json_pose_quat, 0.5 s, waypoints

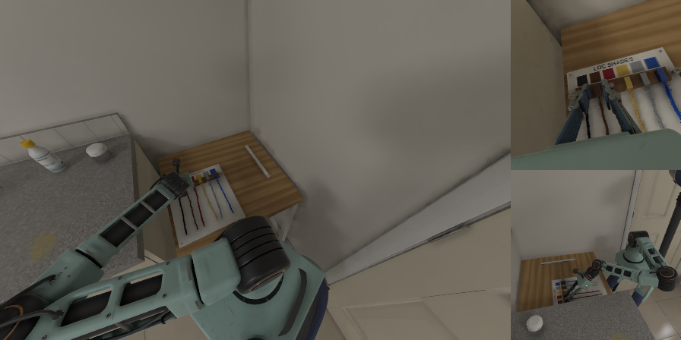R 521 -79 60, 61 -26 -75, -40 -92 0, 27. Base. Camera -31 75 692, 41 -51 -76, -78 -63 0
{"arm": {"position": [0.521, -0.079, 0.060], "rotation": [0.070, 0.916, -0.189, 0.346], "gripper": 0.027}, "base": [0.000, 0.000, 0.000]}

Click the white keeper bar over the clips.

{"arm": {"position": [0.462, -0.153, 0.100], "rotation": [0.074, 0.933, -0.237, 0.259]}}
